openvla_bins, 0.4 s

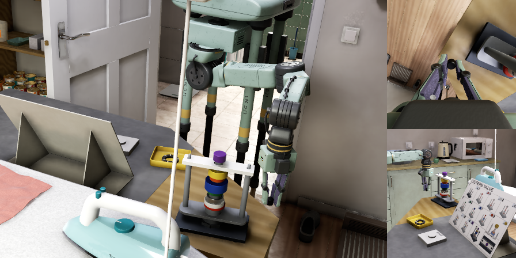R 208 184 1229, -8 90 43, -98 2 -21, 17. Camera 760, 8 -90 -43

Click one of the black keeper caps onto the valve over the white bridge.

120 65 90 125 161 144 18
